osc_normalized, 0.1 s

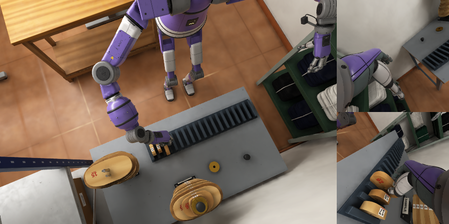R 529 -276 77, 42 5 -91, -12 99 0, 13, tips 15 34 124, 24 62 125, 6 61 125, -10 40 64. L 366 428 323, 0 0 -100, -100 0 0, 96, tips 15 12 123, 21 -106 124, 4 -106 125, -13 -107 122. Base. Camera 630 -283 1187, -23 6 -97, 28 96 0

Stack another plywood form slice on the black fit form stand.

[-0.057, -0.007, 0.096, -0.023, -0.001, 0.021, 1.00, 0.000, 0.000, 0.000, 0.000, -0.006, -0.004, 0.000, -0.007, -0.003, 0.000, 0.000, -0.006, 0.000, 0.000, 0.000, 0.000, 0.000, 0.000, -1.00, 0.000, 0.000, 0.000, 0.000, 0.000, 0.000, 0.000, 0.000, 0.000, 0.000, 0.000, 0.000, 0.000, 0.000, 0.000]
